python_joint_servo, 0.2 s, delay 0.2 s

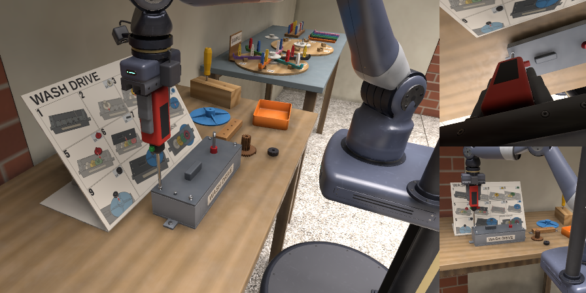R joints -46 47 47 -1 86 46, 466 413 227, 2 -1 -100, 0 -100 1, 42. Torso joints 496. Base. Camera 154 855 493, 33 -79 -51, -91 -41 4
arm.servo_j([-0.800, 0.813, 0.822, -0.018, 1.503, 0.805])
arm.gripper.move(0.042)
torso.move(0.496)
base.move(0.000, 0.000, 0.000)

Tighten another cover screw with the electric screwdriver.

arm.servo_j([-0.802, 0.819, 0.844, -0.021, 1.474, 0.807])
arm.gripper.move(0.032)
